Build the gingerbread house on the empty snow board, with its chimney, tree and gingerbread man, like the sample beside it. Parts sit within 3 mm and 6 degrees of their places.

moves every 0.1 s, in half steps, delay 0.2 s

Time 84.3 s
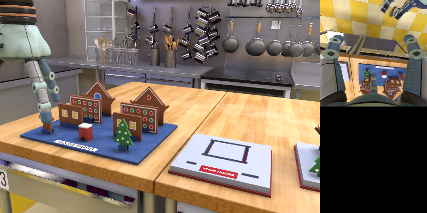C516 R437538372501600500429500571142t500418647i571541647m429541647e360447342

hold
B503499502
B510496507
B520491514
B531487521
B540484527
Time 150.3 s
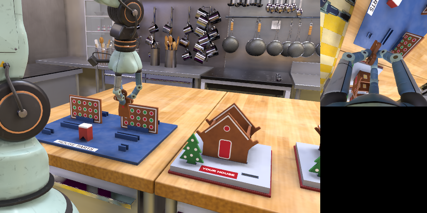C516 R479551441497598519538484591005t500486647i507506645m494506645e423446382

R606488452504500501500
R603490452504500501500
R603490452506498499500
R605490454506500499500
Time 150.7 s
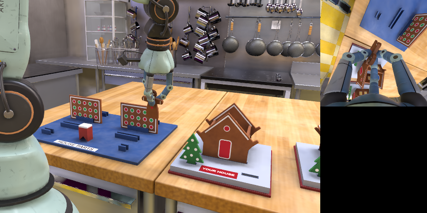C516 R499548432496597523538481590005t500486647i507506645m494506645e429447388

R602490454506500499500
R602492454506500499500
R603498452506500499500
R602506454506500499500
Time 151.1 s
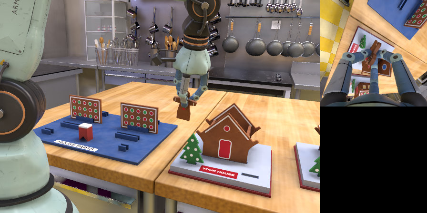C516 R521546422496596527537476590005t500486647i507506645m494506645e444449391

R600520455506500499500
R597536455506500499500
R589554459506500499500
R578568464504500501500
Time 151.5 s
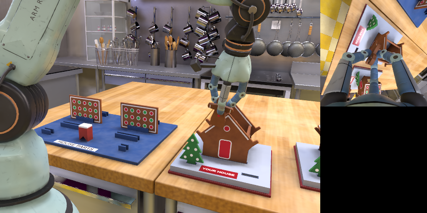C516 R545549410495595532537472589005t500486647i507506645m494506645e468457389

R564580471503500499500
R549582478504500498500
R532568486
R518546491
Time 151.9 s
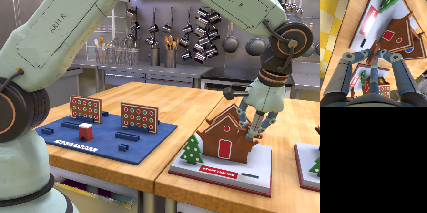C516 R560565404495594535537469588005t500486647i507506645m494506645e485469386

R509524497
R503510499
hold
Ri493494496m508492495
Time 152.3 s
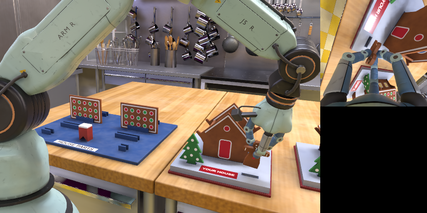C516 R563572402495593535537469588005t500486647i507506645m494506645e489472386

hold
hold
R500512490498500506500
R498522482496498509500
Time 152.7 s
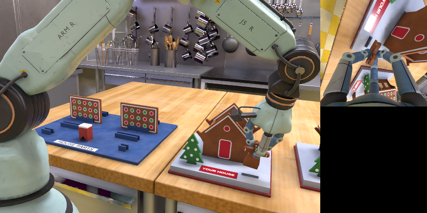C516 R562572402495594535537469588004t500486647i507505645m494505646e489472386

R499522487
R499514494499500502500
R497508498497500501500
R498504496493500503500
